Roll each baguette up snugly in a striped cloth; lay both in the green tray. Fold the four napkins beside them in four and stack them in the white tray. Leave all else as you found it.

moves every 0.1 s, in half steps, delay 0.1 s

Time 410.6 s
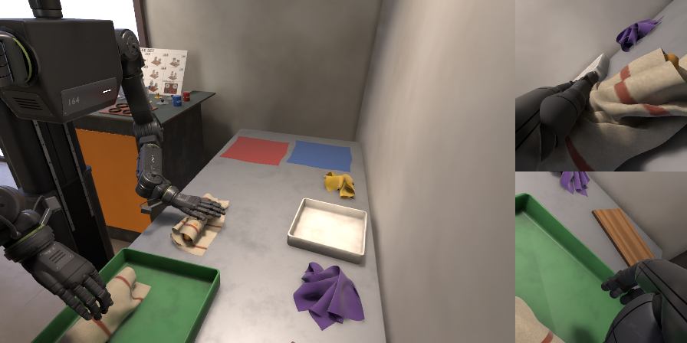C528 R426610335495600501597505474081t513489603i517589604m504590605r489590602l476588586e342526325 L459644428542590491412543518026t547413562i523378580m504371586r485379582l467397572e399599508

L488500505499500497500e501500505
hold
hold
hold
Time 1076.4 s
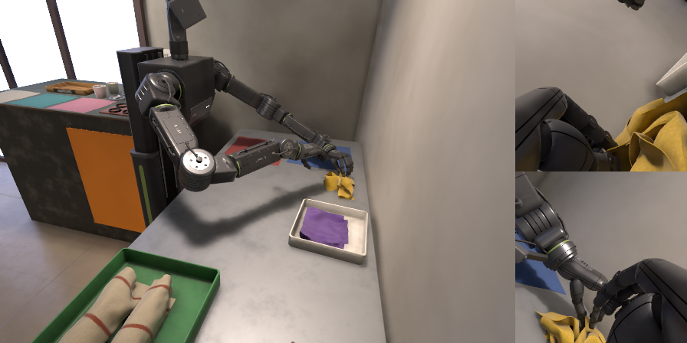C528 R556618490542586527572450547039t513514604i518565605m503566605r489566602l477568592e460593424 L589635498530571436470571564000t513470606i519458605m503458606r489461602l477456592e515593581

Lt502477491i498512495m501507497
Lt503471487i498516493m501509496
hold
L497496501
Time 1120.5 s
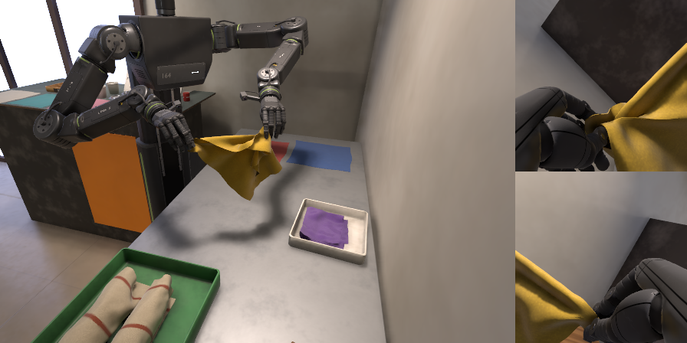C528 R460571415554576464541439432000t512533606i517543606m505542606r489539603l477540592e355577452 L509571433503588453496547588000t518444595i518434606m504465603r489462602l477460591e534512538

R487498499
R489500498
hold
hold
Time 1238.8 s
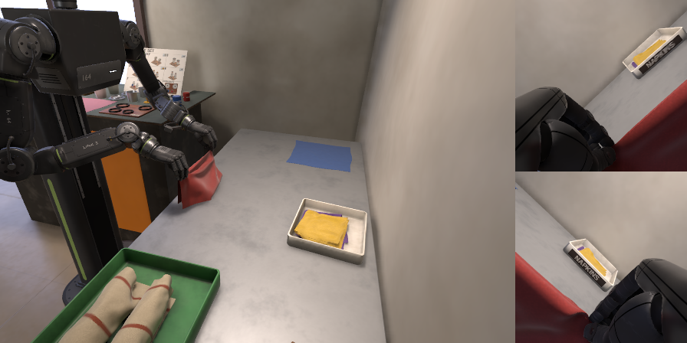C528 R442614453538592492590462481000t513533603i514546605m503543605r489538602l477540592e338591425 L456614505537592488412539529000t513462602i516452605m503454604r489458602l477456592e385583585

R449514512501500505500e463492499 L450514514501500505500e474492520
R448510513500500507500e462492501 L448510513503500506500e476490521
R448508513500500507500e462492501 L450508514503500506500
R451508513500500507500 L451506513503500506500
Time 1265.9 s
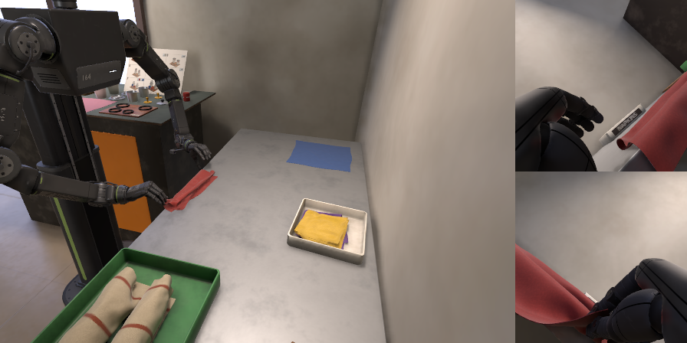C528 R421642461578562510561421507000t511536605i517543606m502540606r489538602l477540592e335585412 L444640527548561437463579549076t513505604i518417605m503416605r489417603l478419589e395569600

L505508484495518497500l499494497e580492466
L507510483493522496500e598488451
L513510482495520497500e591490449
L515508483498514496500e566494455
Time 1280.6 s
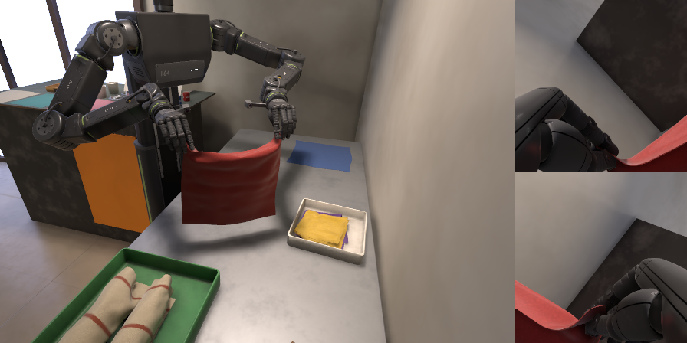C528 R460569407541576450538436433000t513538605i520544606m503539605r489538602l477540592e362575443 L516567425509576436490564576000t510465604i517460605m502462605r489462602l477460592e533539542

hold
hold
hold
hold
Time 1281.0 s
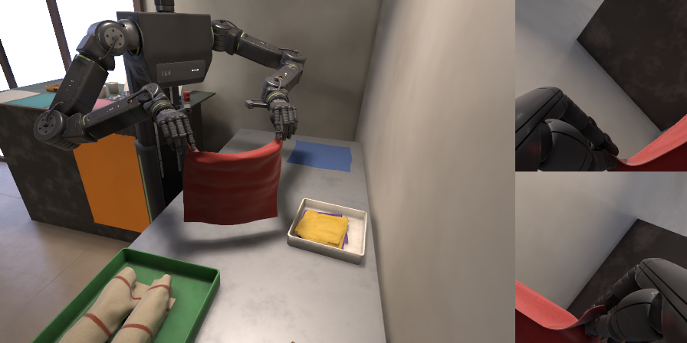C528 R461569407541576450538436433000t513538605i520544606m503539605r489538602l477540592e362575443 L516567425509577436490564576000t510465604i517460605m502462605r489462602l477460592e533539542

hold
hold
hold
hold
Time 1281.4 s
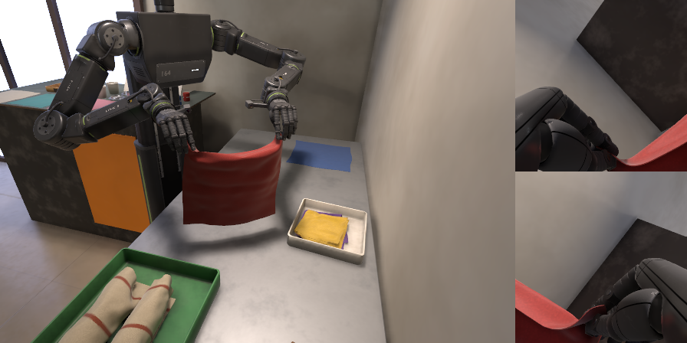C528 R461569407540576450538436433000t513538605i520544606m503539605r489538602l477540592e362575443 L516567425509577436490564576000t510465604i517460605m502462605r489462602l477460592e533539542

hold
hold
hold
hold
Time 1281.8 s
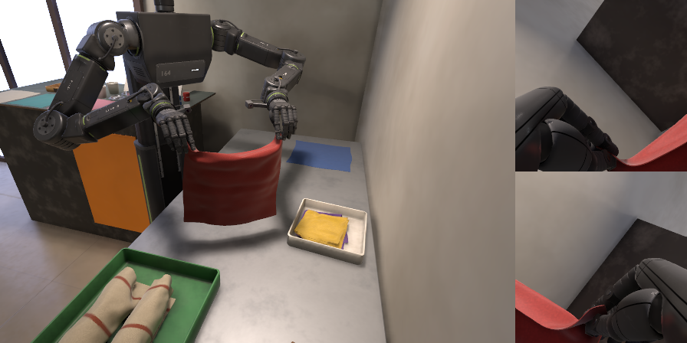C528 R461569407541576450538436433000t513538605i520544606m503539605r489538602l477540592e362575443 L516567425509577436490564576000t510465604i517460605m502462605r489462602l477460592e533539542

hold
hold
hold
R500504504 L500504504
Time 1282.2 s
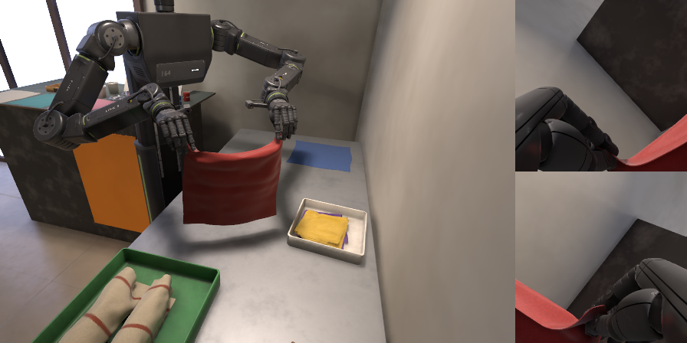C528 R461569407541576450538436433000t513538605i520544606m503539605r489538602l477540592e362575443 L516567425509577436490564576000t510465604i517460605m502462605r489462602l477460592e533539542

R500512504 L501512505
R501522505 L503522506
R502534508 L504534509
R502546513 L504544514
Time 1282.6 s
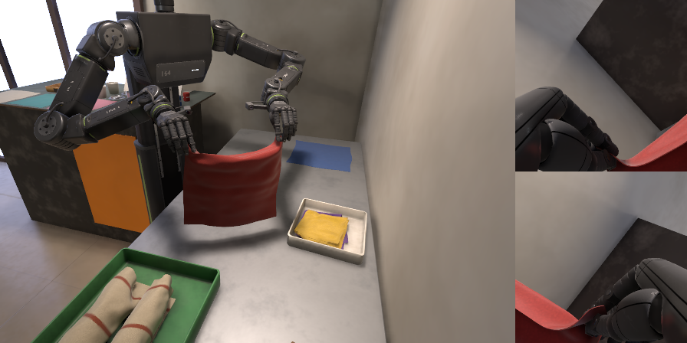C528 R461571407541576450538436433000t513538605i520544606m503539605r489538602l477540592e361575444 L516569425509577436490564576000t510465604i517460605m502462605r489462602l477460592e533541542

R499554518500498500500 L504554521500498500500
R495558527 L501560531
R491560534 L497562537
R488560544e481514540 L490558545
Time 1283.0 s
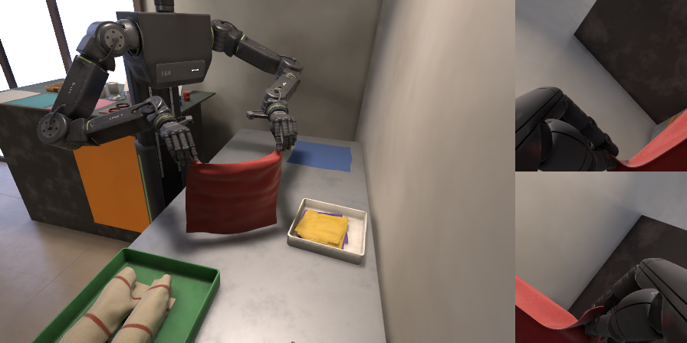C528 R461579410541576450538436434000t513538605i520544606m503539605r489538602l477540592e360578449 L517578428509577436490564576000t510465604i517460605m502462605r489462602l477460592e531547545

R484556551e480512542 L486556552
R481554556e479512543 L485554556
R479552560e477512547 L482552559
R479550560e479512548 L481550561e486532552
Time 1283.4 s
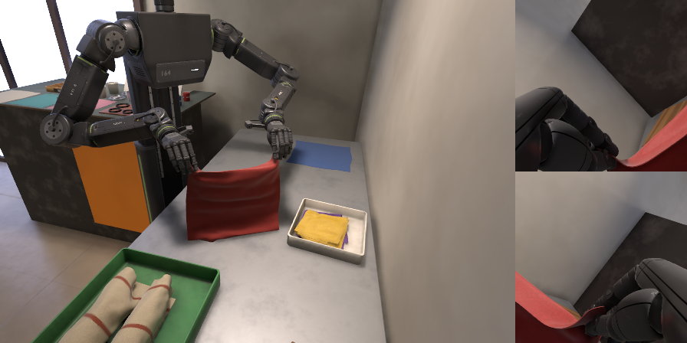C528 R459589417541576450538436434000t513538605i520544606m503539605r489538602l477540592e356580456 L515587436509577436489564576000t511465604i517460605m502462605r489462602l477460592e529555553

R481550561e480510549 L479548560e486530552
R480548562e481508547 L481548561
R480548562 L480548562
R480546562 L480548562
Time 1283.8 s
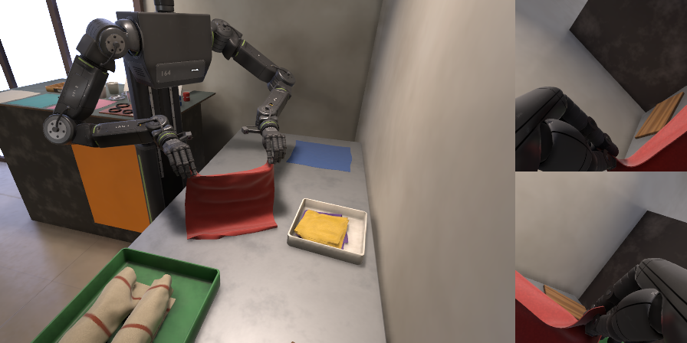C528 R456598427541576450538436434000t513538605i520544606m503539605r489538602l477540592e352582464 L512596446509576436489564576000t510465604i517460605m502462605r489462602l477460592e526561562

R479546564502500501500 L480546562502500501500
R479544564 L479544564
R479544564 L477544563
R479544564502500501500 L479544564e476516553
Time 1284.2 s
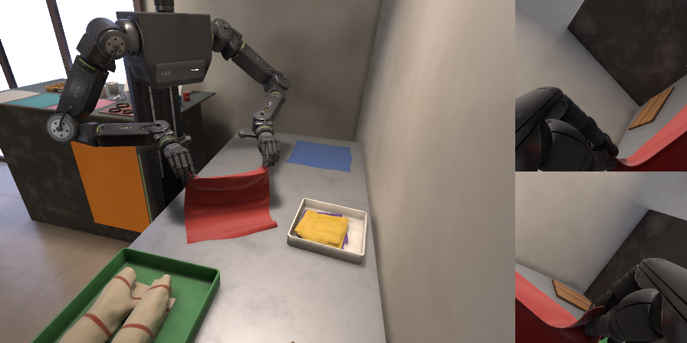C528 R452605438541577450539436433000t513538605i520544606m503539605r489538602l477540592e349582472 L509604456509577437489564576000t510465604i517460605m502462605r489462602l477460592e522565571

R479544564 L477544563502500501500e477512551
R477544563502500501500 L479542564
R479544564502500501500 L477544563
R479544564e493498531 L479544564503500499500
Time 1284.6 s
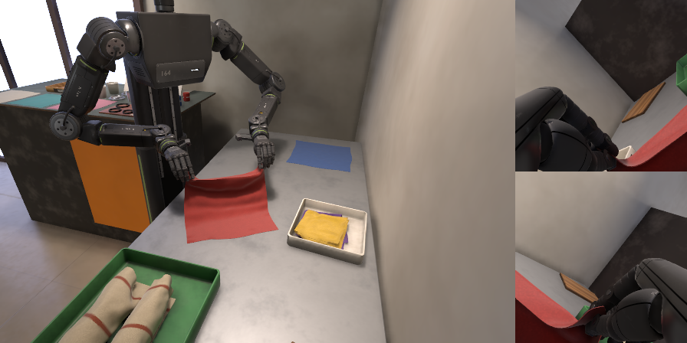C528 R449613448541577451539437433000t513538605i520544606m503539605r489538602l477540592e347582480 L506611467509577437489563577000t510465604i517460605m502462605r489462602l477460592e518568580

R479542564502500501500e494498529 L477544563
R478542561502500501500e495498527 L478542561
R479540560 L479540560502500501500
R481536552502500501500 L481534552
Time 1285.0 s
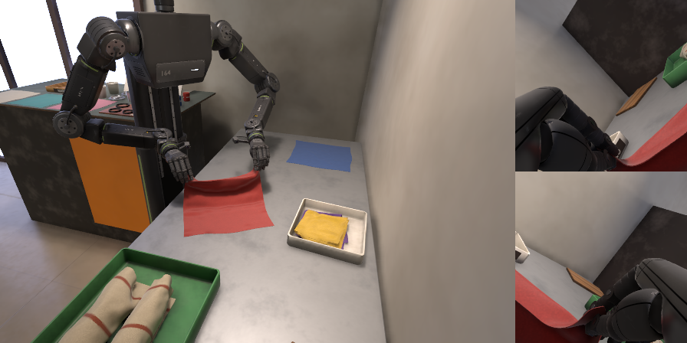C528 R446620459540578451539437433000t513538605i520544606m503539605r489538602l477540592e346582485 L502619477509578438489563577000t510465604i517460605m502462605r489462602l477460592e512569589

R485528545502500501500 L485530542
R489522531 L489522531
R492516521 L492516521
R496508511 L495508513
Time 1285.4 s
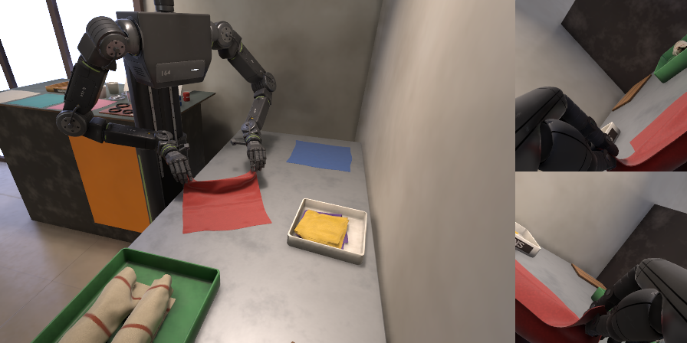C528 R443626466540578452539438432000t513538605i520544606m503539605r489538602l477540592e346582489 L500624485509578438489562577000t510465604i517460605m502462605r489462602l477460592e509569594

hold
hold
hold
hold
hold
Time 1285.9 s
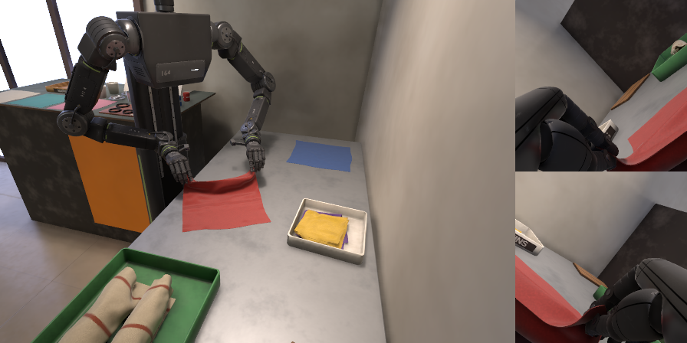C528 R443627468540578452539438432000t513538605i520544606m503539605r489538602l477540592e346582490 L499625486509578439489562578000t510465604i517460605m502462605r489462602l477460592e509569595

R498500499 L501500498
hold
R497500498
hold
R498500499
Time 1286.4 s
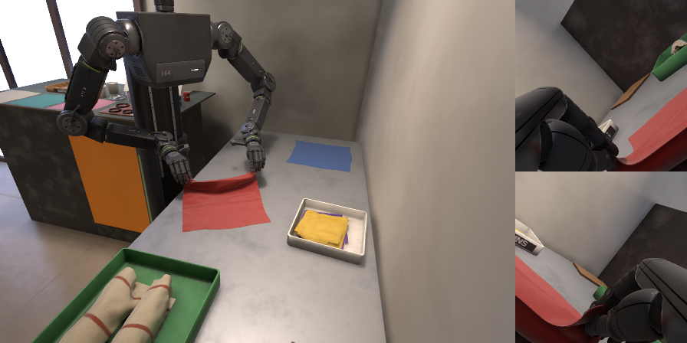C528 R442627468540578452539438432000t513538605i520544606m503539605r489538602l477540592e346582490 L499625486509578439489562578000t510465604i517460605m502462605r489462602l477460592e509569595

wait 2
R499498497502500501500 L499498497503500499500
R500498493503502502500 L500498493504500500500
R501498487505502503500 L504496486506498501500
R503496479508504502500 L507496481509496501500
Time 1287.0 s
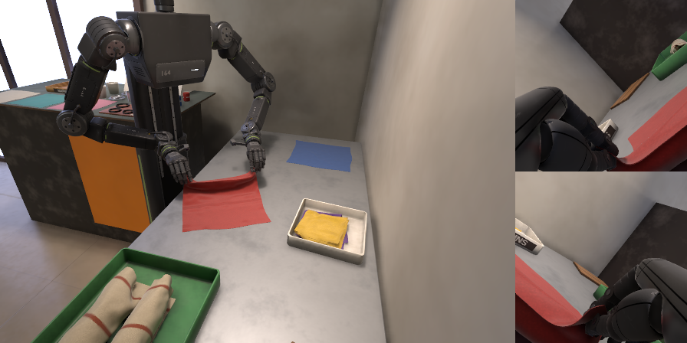C528 R442627467539579453540439431000t513538605i520544606m503539605r489538602l477540592e346582489 L499625486509579439489561578000t510465604i517460605m502462605r489462602l477460592e509569594

R506494471511504504500 L512494472512496503500
R507492465513506505500 L513492466515494502500
R508492463514506508500 L515490462517494503500
R508492463516506509500 L515492462517494503500
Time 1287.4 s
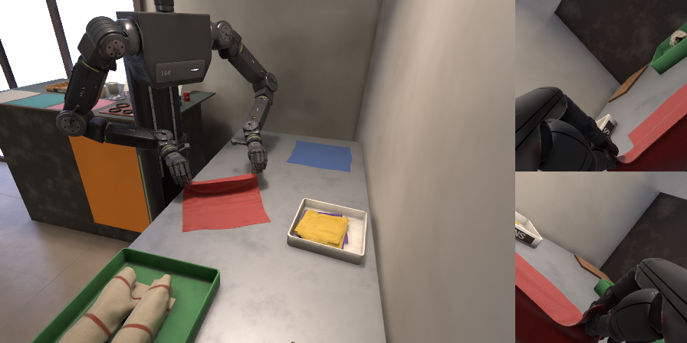C528 R443626463536582456539444427000t513538605i520544606m503539605r489538602l477540592e346582488 L501624482509583445486556582000t510465604i517460605m502462605r489462602l477460592e511569590

R507492465514506508500 L512492468515494502500
R504492470512504507500 L511494474513496501500
R503494479509504505500 L508494482511496502500
R500496484 L505496487509498501500
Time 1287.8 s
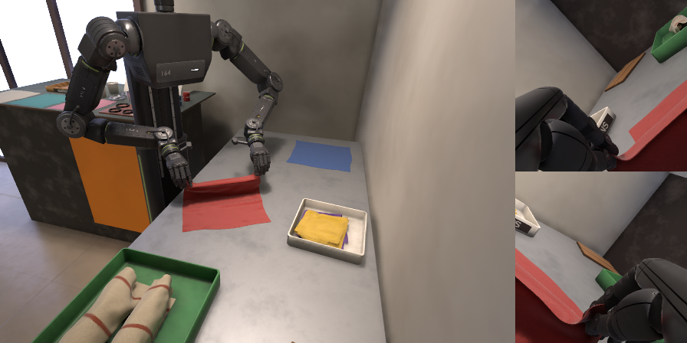C528 R445625457531587462539452422000t513538605i520544606m503539605r489538602l477540592e347583487 L504624476509587452482549586000t511465604i517460605m502462605r489462602l477460592e516568583

hold
hold
hold
hold
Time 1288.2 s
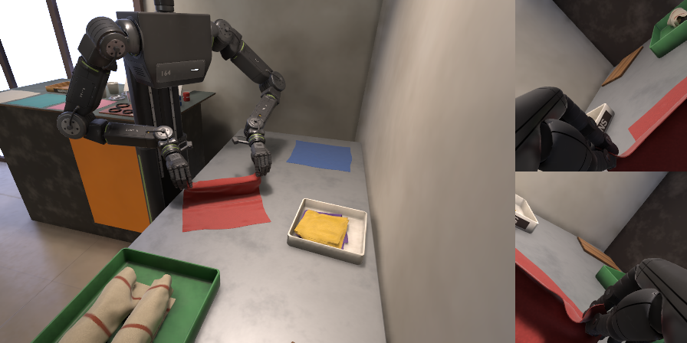C528 R445625455529589464539455420000t513539605i520544606m503539605r489538602l477540592e348583486 L504623474509589456482545587000t511465604i517460605m502462606r489462602l477460592e518567580

R498498499502500501500 L502498497
R499498495503500502500 L502498492503500499500
R501498487507502504500 L503498483506500501500
R501498479509502505500 L504498474511500502500
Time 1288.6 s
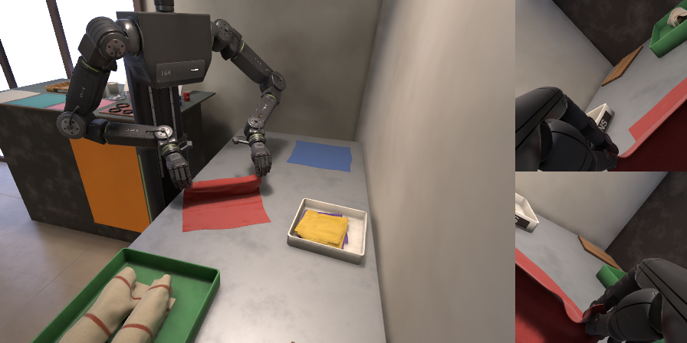C528 R445625455529589465540456419000t513539605i520544606m503539605r489538602l477540592e348583486 L504623474509590457482544588000t511465604i517460605m502462606r489462602l477460592e519567580

R503496472514502508500 L507496465515500502500
R503496467516502509500 L507496457519500504500
R503494463519502511500 L508496451521502503500
R505494461521502512500 L508496447523502504500
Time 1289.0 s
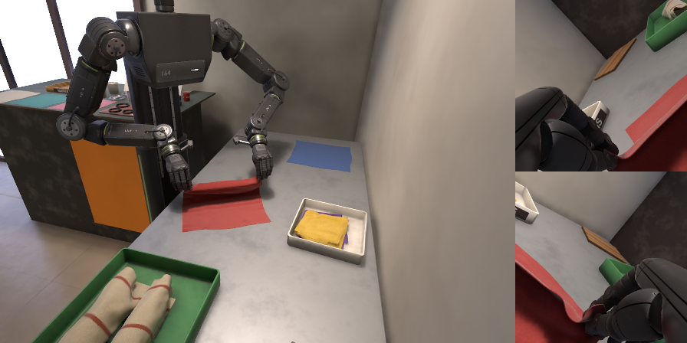C528 R446624450524593472540464416000t513539605i520544606m503539605r489538602l477540592e350584483 L505623468507593464481536591000t511465604i517460605m502462606r489462602l477460592e522565572

R506496459522502510500e520504454 L509500445523502504500e526466413
R506500459522502510500 L509502445525502505500e522466411
R504506458522502510500 L509508445525502505500e515468411
R504512458522502510500 L508512447524502503500e507470414
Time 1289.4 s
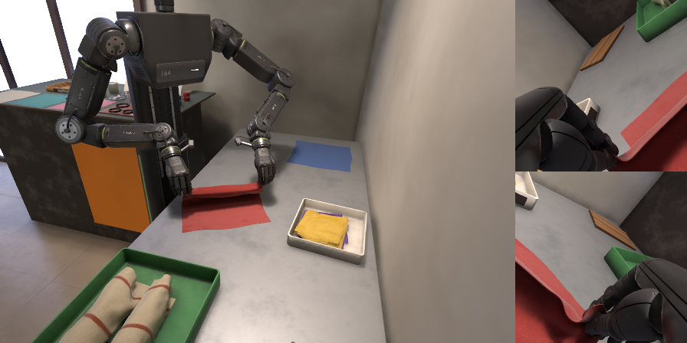C528 R447624444518597483541477412000t513539605i520544606m503539605r489538602l477540592e353585476 L507624459504597477482523596000t511465604i517460605m502462606r489462602l477460592e526560559

R505518461522504510500 L507516448524502503500
R505522461520504509500 L508520451524502503500
R505526461520504509500 L507524453523504504500
R505526461520504509500 L507526453523504504500
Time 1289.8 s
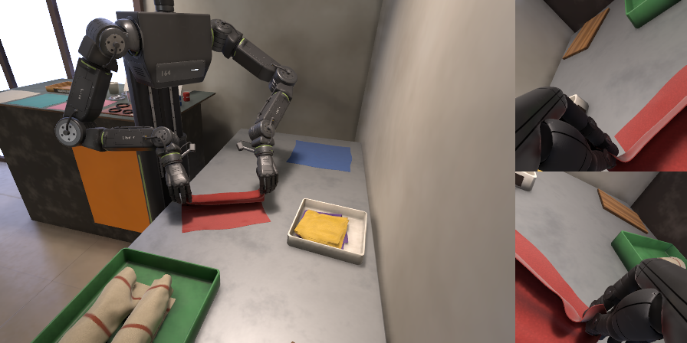C528 R448628437512599495540491409000t513539605i520544606m503539605r489538602l477540592e357585470 L508627451501600491483509598000t511465604i517460605m502461606r489462602l477460592e526556544

R503528463522504510500 L506528455521504503500
R502530464522504510500 L507530457522502502500
R503532467520504509500 L506532462522502502500
R504532470518504508500 L505532464521502501500
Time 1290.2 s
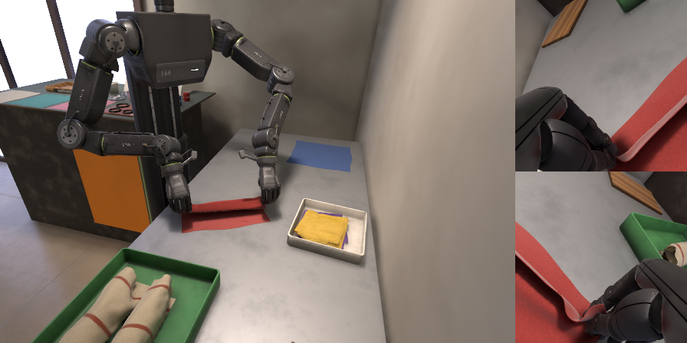C528 R449633431507599508539504408000t513539605i520545606m503539605r489538602l477540592e361586465 L509633443499600504485496599000t511465604i517460605m502461606r489462602l477460592e523553531

R502528473517504507500 L504530470518502501500
R501524479515504506500 L504524474513502501500
R501516487511504504500 L503516483511500502500
R501512491 L502510489507500500500
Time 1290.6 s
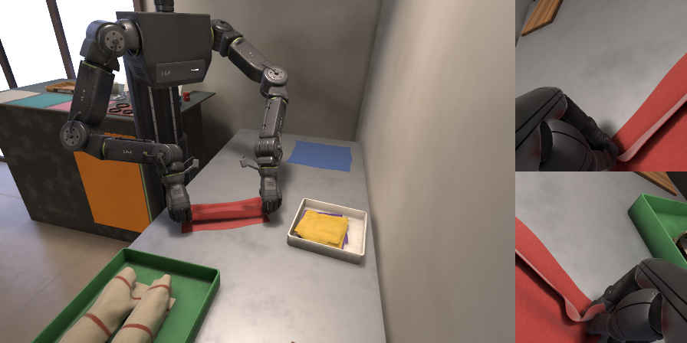C528 R449638427503598517536515408000t513539605i520545606m503539605r489538602l477540592e366586461 L510638438498599515486485598000t511464604i517460605m502461606r489462602l477460592e516552520

hold
hold
L501500503500500500500
hold
